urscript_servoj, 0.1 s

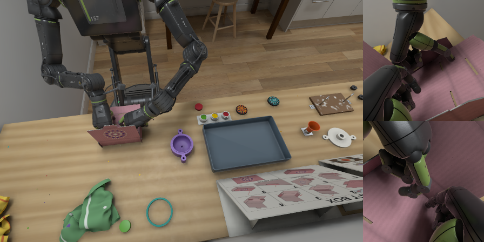R joints 31 15 -50 104 6 -86 49, 485 -42 13, 1 0 -100, 100 5 1, 69, tips 16 -12 122, 15 100 125, 6 44 74, -10 40 66, -21 39 60. L joints 48 30 -55 80 93 -61 -57, 497 53 28, 1 -21 -98, -8 97 -21, 36, tips 15 -11 112, 15 -81 113, 6 -43 74, -10 -40 66, -21 -39 60. Torso joints 370. Base. Camera 920 207 749, -51 7 -86, 14 99 0
servoj([0.5465, 0.2702, -0.8688, 1.8065, 0.1059, -1.5009, 0.8520]) # right
rq_move(73) # right
set_thumb([0.016, -0.012, 0.122]) # right
set_index([0.015, 0.100, 0.125]) # right
set_middle([0.006, 0.044, 0.074]) # right
set_ring([-0.010, 0.040, 0.066]) # right
set_little([-0.021, 0.039, 0.060]) # right
servoj([0.8410, 0.5208, -0.9666, 1.3881, 1.6212, -1.0695, -0.9949]) # left
rq_move(159) # left
set_thumb([0.015, -0.011, 0.112]) # left
set_index([0.015, -0.081, 0.113]) # left
set_middle([0.006, -0.043, 0.074]) # left
set_ring([-0.010, -0.040, 0.066]) # left
set_little([-0.021, -0.039, 0.060]) # left
set_torso([0.370])
set_base([0.000, 0.000, 0.0000])

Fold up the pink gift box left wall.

servoj([0.5402, 0.2709, -0.8743, 1.7941, 0.1056, -1.4886, 0.8520]) # right
rq_move(112) # right
set_thumb([0.019, -0.008, 0.123]) # right
set_index([0.017, 0.096, 0.127]) # right
set_middle([0.006, 0.044, 0.075]) # right
servoj([0.8444, 0.5146, -0.9689, 1.3873, 1.6179, -1.0680, -0.9901]) # left
rq_move(163) # left
set_thumb([0.014, -0.013, 0.111]) # left
set_index([0.015, -0.082, 0.113]) # left
set_base([0.000, 0.000, -0.0006])
